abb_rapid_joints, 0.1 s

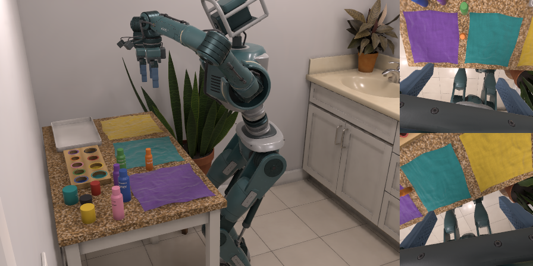R joints 120 29 -93 99 -62 97 -109, 407 -90 297, 0 0 -100, 0 -100 0, 110. L joints 140 40 -109 102 130 -98 59, 382 167 351, 0 0 -100, 0 -100 0, 110. Torso joints 364. Base. Camera 489 1638 785, -17 -90 -40, -98 19 -1
T_ROB_R: MoveAbsJ [120.0,29.4,-93.0,99.1,-62.2,97.3,-109.1], vmax, fine, tool0;
T_ROB_R: g_MoveTo 110.0;
T_ROB_L: MoveAbsJ [140.2,39.7,-108.6,102.2,129.7,-97.5,58.8], vmax, fine, tool0;
T_ROB_L: g_MoveTo 110.0;
Set_torso [363.8];
Set_base [0.0,0.0,0.0];

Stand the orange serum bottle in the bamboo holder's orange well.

T_ROB_R: MoveAbsJ [120.1,29.3,-93.0,99.3,-62.1,97.3,-108.9], vmax, fine, tool0;
T_ROB_L: MoveAbsJ [140.4,40.0,-108.5,102.5,129.7,-97.5,58.9], vmax, fine, tool0;
Set_base [9.6,-7.6,0.0];
